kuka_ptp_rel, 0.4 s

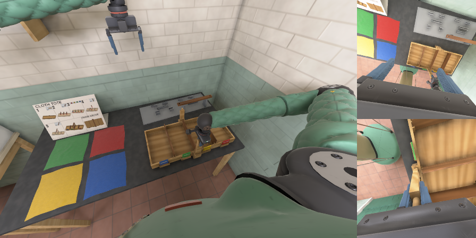R joints 66 69 -101 137 59 -75 -16, 457 -295 193, 0 0 -100, 100 -2 0, 17. L joints 107 23 -90 90 -75 96 -112, 795 -26 659, 0 0 -100, 0 -100 0, 110. Torso joints 926. Base. Head -20 48. Camera 139 -32 863, 62 -23 -75, -34 -94 0

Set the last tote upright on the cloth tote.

R: PTP_REL {A1 -0.83, A2 -0.31, A3 -0.32, A4 -0.62, A5 -0.99, A6 0.64, A7 0.09}
R: GRIP(0.4)
